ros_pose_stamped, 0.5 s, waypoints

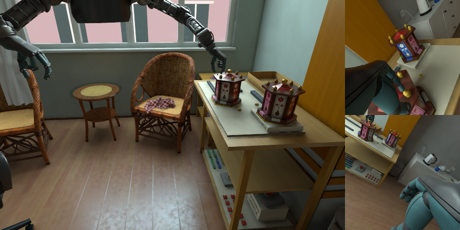R 571 -339 1145, 0 0 -100, 50 87 0, 63, tips 15 8 124, 23 86 125, 6 86 126, -10 40 66. L 415 582 1006, 0 1 -100, -77 -64 0, 15, tips 15 -26 124, 15 -68 125, 7 -43 74, -10 -40 66. Base. Camera 1456 -206 1375, -80 37 -47, 42 91 0
right_pose: {position: {x: 0.5714, y: -0.3389, z: 1.1450}, orientation: {x: -0.258, y: -0.966, z: -0.001, w: 0.000}}
right_gripper: {position: 0.0629}
right_thumb: {thumb_x: 0.0152, thumb_y: 0.0080, thumb_z: 0.1241}
right_index: {index_x: 0.0234, index_y: 0.0856, index_z: 0.1255}
right_middle: {middle_x: 0.0060, middle_y: 0.0862, middle_z: 0.1255}
right_ring: {ring_x: -0.0099, ring_y: 0.0399, ring_z: 0.0659}
left_pose: {position: {x: 0.4154, y: 0.5820, z: 1.0060}, orientation: {x: -0.906, y: 0.423, z: 0.002, w: 0.003}}
left_gripper: {position: 0.0147}
left_thumb: {thumb_x: 0.0151, thumb_y: -0.0260, thumb_z: 0.1243}
left_index: {index_x: 0.0154, index_y: -0.0679, index_z: 0.1254}
left_middle: {middle_x: 0.0067, middle_y: -0.0434, middle_z: 0.0738}
left_ring: {ring_x: -0.0100, ring_y: -0.0405, ring_z: 0.0656}
base: {forward: 0.0000, left: 0.0000, turn_left: 0.000}

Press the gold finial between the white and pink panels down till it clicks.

right_pose: {position: {x: 0.5715, y: -0.3387, z: 1.1450}, orientation: {x: -0.258, y: -0.966, z: 0.000, w: 0.001}}
left_pose: {position: {x: 0.4137, y: 0.5825, z: 1.0020}, orientation: {x: -0.906, y: 0.423, z: 0.000, w: -0.001}}
left_gripper: {position: 0.0145}
left_thumb: {thumb_x: 0.0153, thumb_y: -0.0252, thumb_z: 0.1244}
left_index: {index_x: 0.0154, index_y: -0.0677, index_z: 0.1253}
left_middle: {middle_x: 0.0066, middle_y: -0.0437, middle_z: 0.0743}
left_ring: {ring_x: -0.0100, ring_y: -0.0397, ring_z: 0.0652}
